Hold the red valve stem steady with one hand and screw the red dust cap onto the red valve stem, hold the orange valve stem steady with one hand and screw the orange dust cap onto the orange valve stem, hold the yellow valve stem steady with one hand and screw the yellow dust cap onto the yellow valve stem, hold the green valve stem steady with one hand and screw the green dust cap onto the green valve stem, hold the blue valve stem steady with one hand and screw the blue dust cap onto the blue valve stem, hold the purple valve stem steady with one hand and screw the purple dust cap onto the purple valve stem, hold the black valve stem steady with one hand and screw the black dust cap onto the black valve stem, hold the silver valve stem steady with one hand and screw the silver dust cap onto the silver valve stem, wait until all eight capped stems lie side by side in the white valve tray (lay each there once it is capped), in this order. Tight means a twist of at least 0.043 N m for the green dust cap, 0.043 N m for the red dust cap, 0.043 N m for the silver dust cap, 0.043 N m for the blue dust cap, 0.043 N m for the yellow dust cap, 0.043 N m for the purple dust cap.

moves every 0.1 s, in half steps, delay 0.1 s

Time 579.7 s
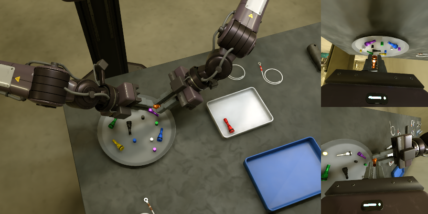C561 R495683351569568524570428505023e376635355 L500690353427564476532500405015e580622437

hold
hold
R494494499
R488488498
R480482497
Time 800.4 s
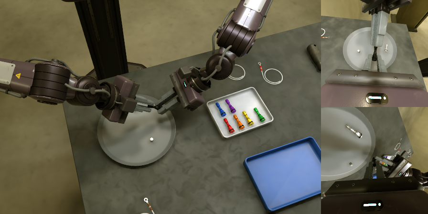C561 R496682351569569520551433554009e375633355 L501690352427564476469500595015e580604429

R500500502575574521514
R500498502547544512508
R498498502513514504500
hold
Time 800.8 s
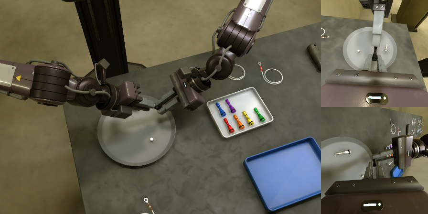C561 R496682351569569521570429506009e376636356 L501690352427564476469500595015e580604429

hold
R500498502500500498500
R500498502494494497500
R498500502465466490500
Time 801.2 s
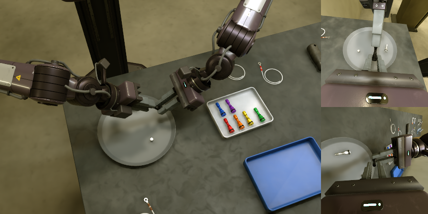C561 R496682351569569521569428509017e376636356 L501690352427564476469500595015e580604429

R498500502434436480500
R498498502423422478500e498472487
R500498502419420477500
R500498502419420476500
